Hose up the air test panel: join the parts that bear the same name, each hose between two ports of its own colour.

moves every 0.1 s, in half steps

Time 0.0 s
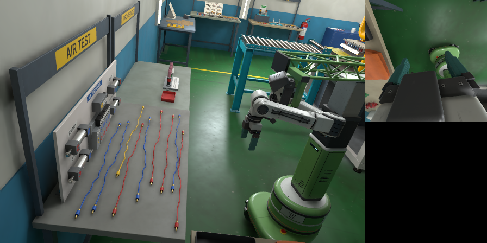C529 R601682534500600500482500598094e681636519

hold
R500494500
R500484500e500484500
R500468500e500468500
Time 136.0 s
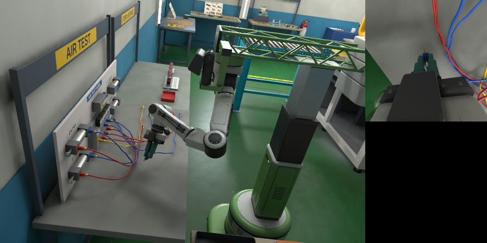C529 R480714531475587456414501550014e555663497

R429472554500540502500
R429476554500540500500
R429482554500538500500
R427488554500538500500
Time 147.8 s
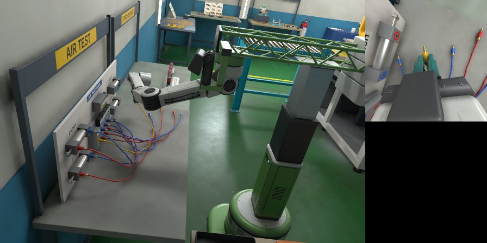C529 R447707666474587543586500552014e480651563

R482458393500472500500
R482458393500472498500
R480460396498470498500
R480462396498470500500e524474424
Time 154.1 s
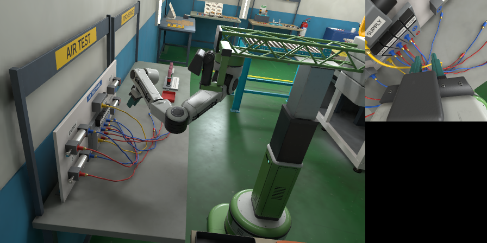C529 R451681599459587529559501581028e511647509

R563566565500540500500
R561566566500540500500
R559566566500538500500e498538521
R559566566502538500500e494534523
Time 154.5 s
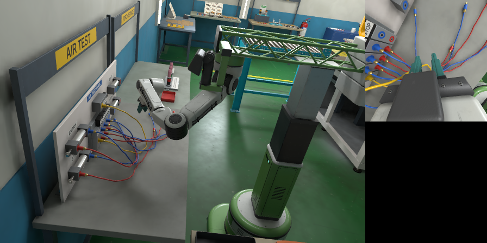C529 R464695612469587539579501561028e512656513

R557566567500540500500
R553566565500540500500
R548566562500540500500
R546568559500538500500
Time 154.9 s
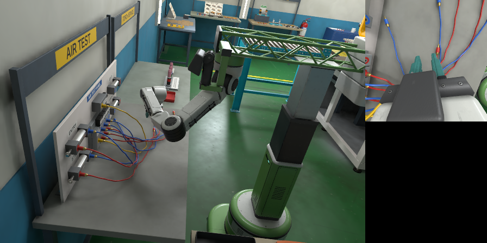C529 R475710626481586547593501536028e509663519

R538566552500538500500
R526564542500536500500
R514560530500530500500
R503554518500524500500
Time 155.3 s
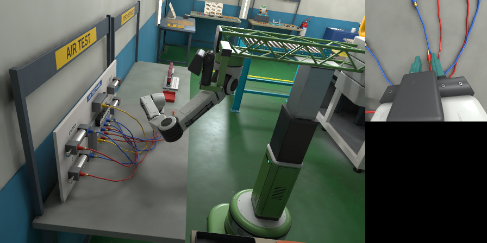C529 R481722635492586550599501514028e506669526

R498542509500514500500
R497528505500506500500
R496512503500502500500
hold
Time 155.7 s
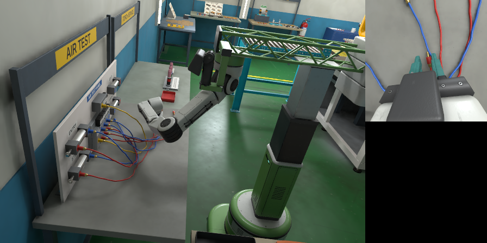C529 R481730637497586550600501504028e506671528

hold
hold
R499506496500498498500
R499514494500496498500
R500524492500494498500e509506496
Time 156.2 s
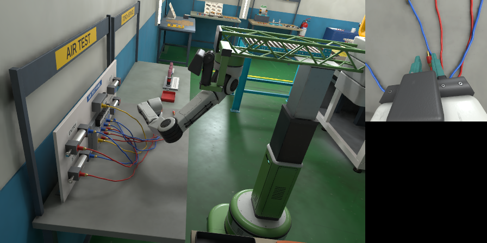C529 R481731636497587550600500505028e507671528

R500530492500494498500
R501528494
R500518498
R495508497498498500500
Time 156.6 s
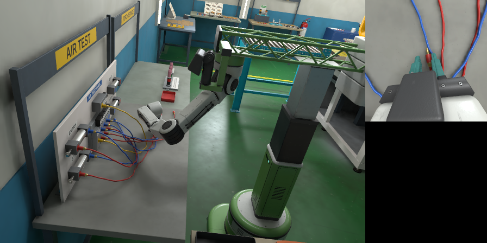C529 R481737635497587550600499508028e509673528

R491502496494494501500
R489502494492494500500
R489502494492494500500
R487506494492494500500
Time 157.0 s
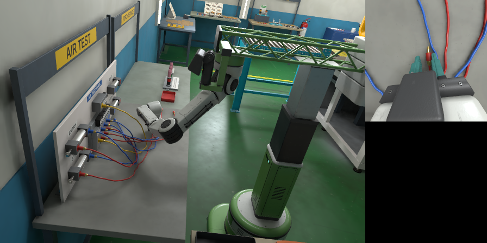C529 R478737634495589545599500512028e507672529

R489508496492494500500
R493506497
hold
hold
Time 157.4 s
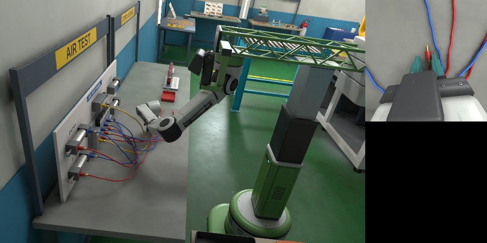C529 R477739633494590542599500515028e505672530

hold
R504500501500504500500
R507502503500506500500
R507502505500508500500
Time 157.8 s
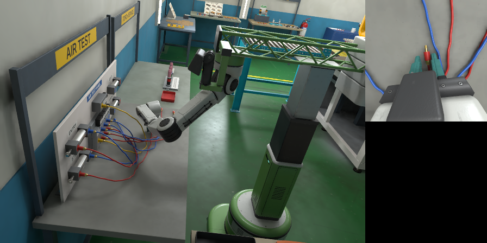C529 R478739633495591542599500512028e505672530

R507500503498506500500
R504498501498504500500
hold
hold
R500500500500500500472
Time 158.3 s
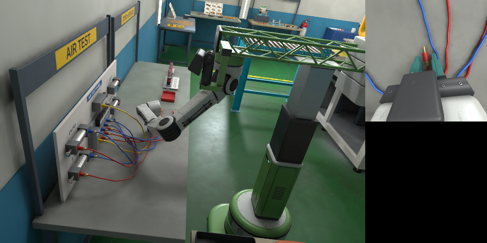C529 R478739633496591542600500509028e505671531

hold
hold
hold
hold
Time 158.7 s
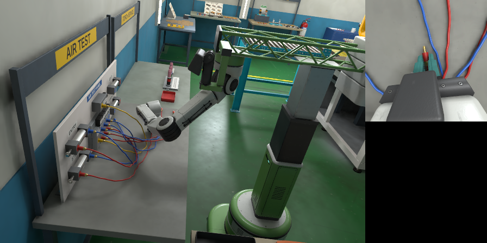C529 R478739633496591542600500509014e505672531

hold
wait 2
R500492500
R500484500500498500500
R495470497500492500500
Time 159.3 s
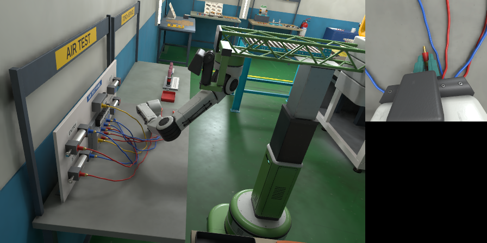C529 R478737633496591541599500510014e504671531

R489458494500484500500
R480456490500474500500
R471460485500466500500
R462464481500462500500e500490490
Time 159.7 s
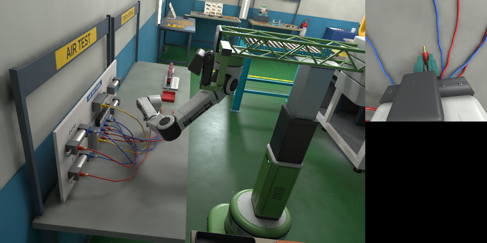C529 R473728631487591540595500530014e505669529

R455466478500460500500e498488490
R450466473500460500500
R450468471500460500500
R450468471500462500500
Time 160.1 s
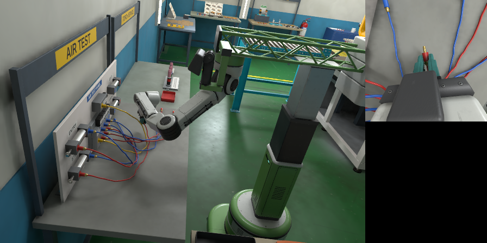C529 R463721625477591535583500556014e505667527

R448470473500462500500
R448470471500460500500
R450470471500460500500
R450472471500462500500
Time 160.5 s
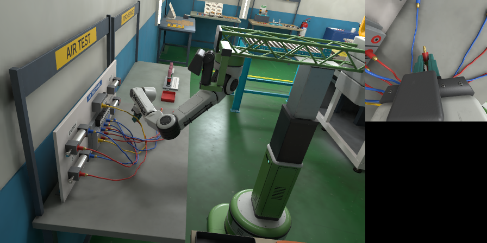C529 R452715619468591527564499577014e504666527

R450476471498462500500e485486507
R452482470498462500500e485486507
R452486470500460500500e488492510
R452496470500460500500e490500512
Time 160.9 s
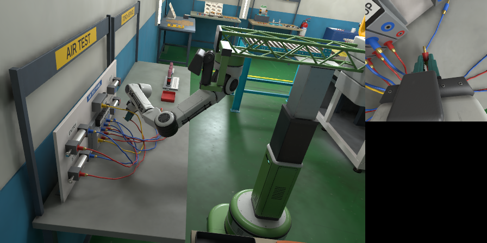C529 R442712613462591517540499592014e501664529

R454506474500462500500e491504516
R461520477500462500500e493510518
R465530478500462500500
R473538485500468500500
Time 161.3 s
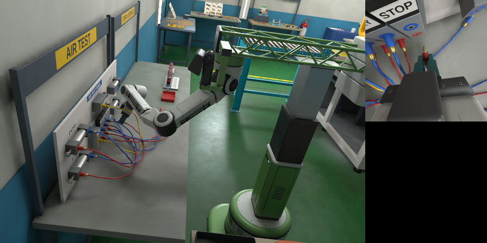C529 R433717608459591506513499599014e500666532

R478536490500474500500
R480524494
R481510497498494500500
R486502501
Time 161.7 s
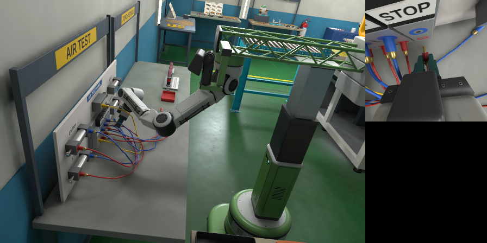C529 R429721607459591502504500600014e499668536

R492498501500500500500
R496498501
hold
hold
hold
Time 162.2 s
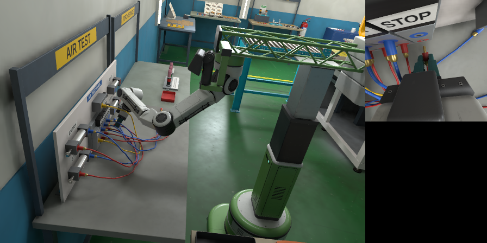C529 R428721607459591502504500600014e498668536

R498496502500508502500
R494494503500514502500
R490496502
R486498501500504500500
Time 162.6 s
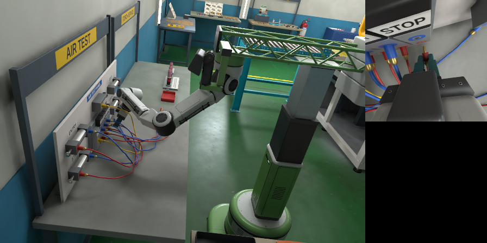C529 R427721608458591505510500599014e498668536

R484500501
R484498501
R486498501
R488498500
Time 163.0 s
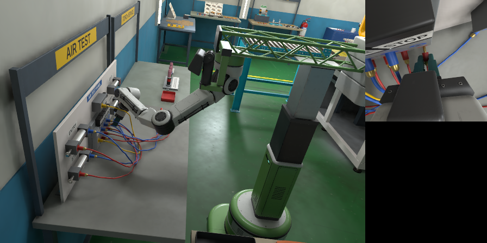C529 R425721608459591505511500599014e497667537

R486498501
hold
hold
R496500499e501496494
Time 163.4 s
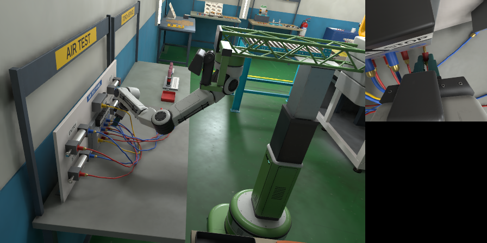C529 R425721608460592504511500599014e497667538

R504500499
R508502499
hold
R498502500
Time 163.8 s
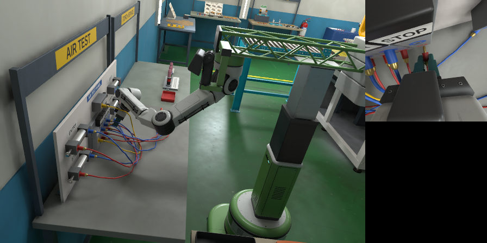C529 R426721608458591505511500599014e498667536

R488500500
R486500501
R486498501
hold
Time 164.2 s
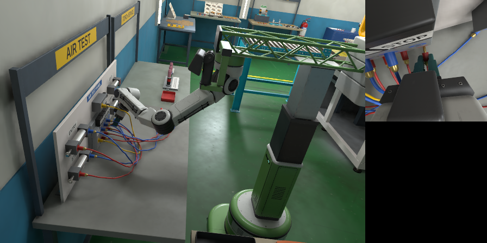C529 R425721608460591505511500599014e497667537

hold
R496500499
R504498499
R508494499
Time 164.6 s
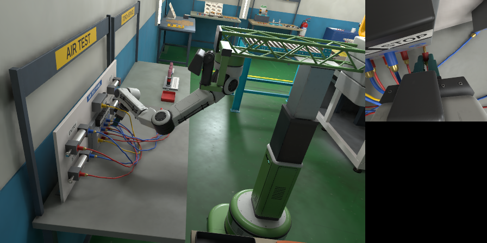C529 R425721608459591505511500599014e497667537

R508492499
R498494498
R488496500
R486498503
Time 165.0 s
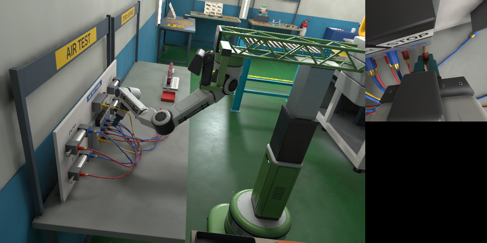C529 R425720608459591505511500599014e497667537

R486498501
hold
hold
R496498501
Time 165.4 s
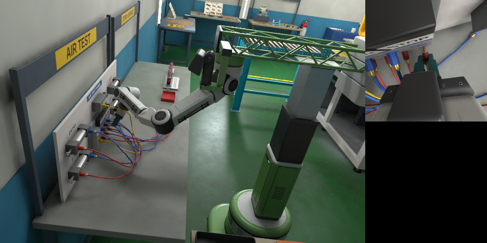C529 R425720608460592504511500599014e497666537

R504500499
R508502499
R507504497
R497502496
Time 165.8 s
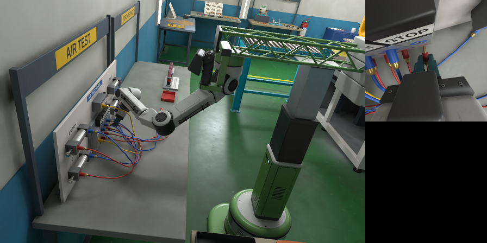C529 R426720607458591505511500599014e498667536

R489500498
R486498501
R488498502
Re494490501
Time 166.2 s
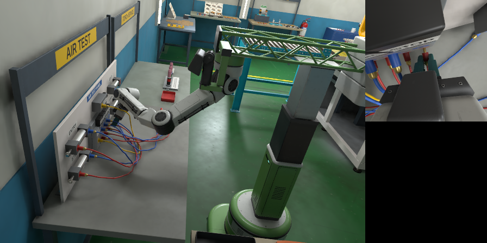C529 R424721607459591504510500599014e497667537

hold
R496498501
hold
hold
R490498502500496502500
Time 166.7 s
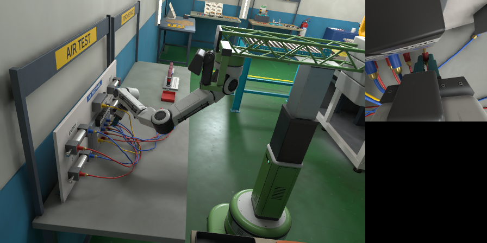C529 R424721607459591504510500599014e497666537

R482498501500492502500
R474498501500490502500
R469498500500492502500
R467498498501494504500
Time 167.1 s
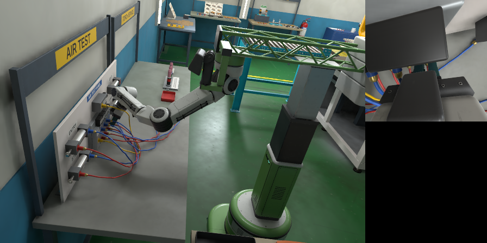C529 R421721608461592502504500600014e495665540

R471498497
R471498497
hold
R483498497
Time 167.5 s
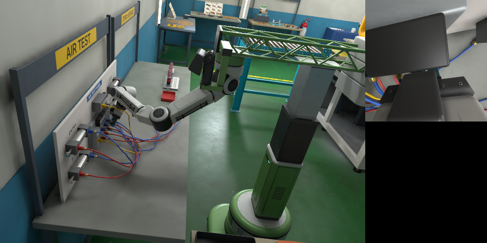C529 R421721608462592501504500600014e494665541

R493498495
R499498496
R501498496
R502498498
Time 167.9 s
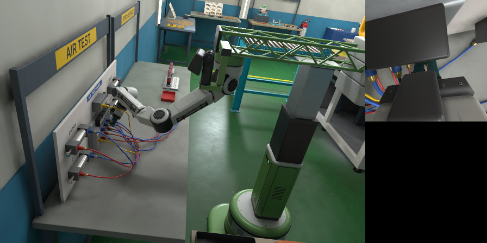C529 R421721608459591502504500600014e495666540

hold
hold
R501498496500500500512
hold
hold
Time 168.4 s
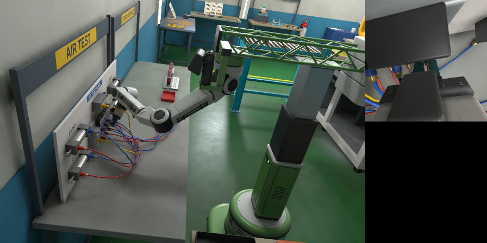C529 R421721607459591502504499600020e495666540

hold
hold
hold
R504496499
R506490501
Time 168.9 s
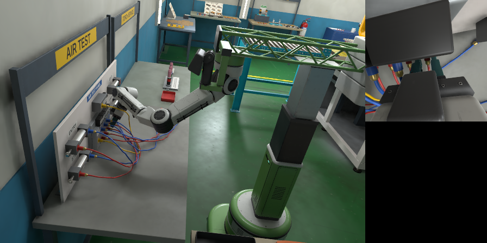C529 R421720607458591502504500600026e496666539

R512478500
R525460501500500502500
R541450511499504506500e502484479
R559448530500510510500e504486479
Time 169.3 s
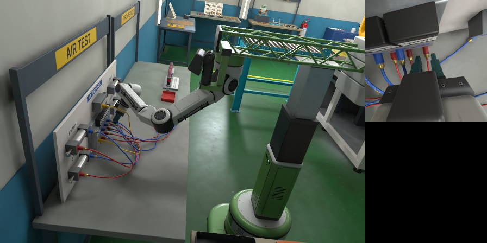C529 R426713608457590502505500600026e496664536

R563470551501514514500e505500493
R557502575501518516500e501518516
R538530593501520518500e495530538
R515540601504522520500e491530551
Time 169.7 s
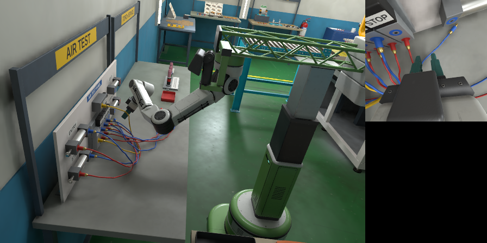C529 R437712622447584509517500599026e496667538

R493544603506520519506e489528559
R472544601506520519500e484520564
R454544592505520517500
R439540579505518517500
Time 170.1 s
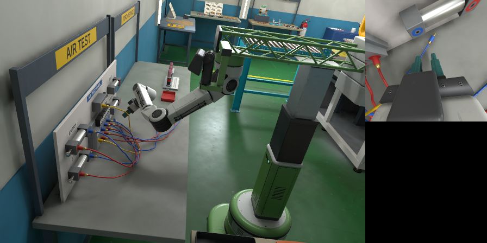C529 R433722643439576520531500595031e493672551

R435536557505514513500
R442532535504510509500
R452522517503506507500
R469514506501504504500
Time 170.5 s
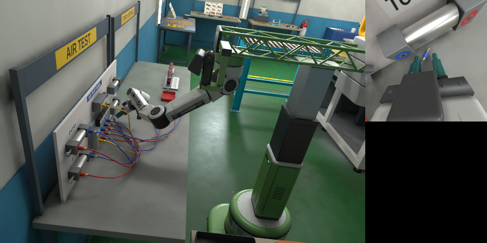C529 R421728652435571527538500592032e492673560

R484506499
R493500497
hold
hold
hold
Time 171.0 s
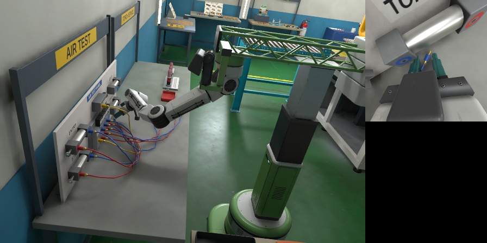C529 R419729652435571527539501592032e491673561

R494506501
R486514503e496496511
R480526504502498500500e495500517
R480534502e499504518
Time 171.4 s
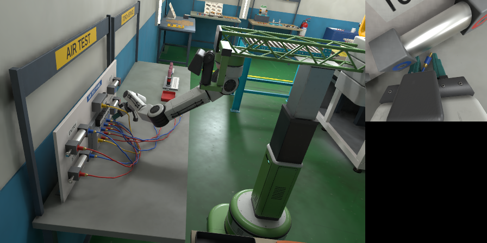C529 R416733652435571527538500592032e491672563

R488532500
R496520503500502500500
R507512507499514496500
R518506511497524493500
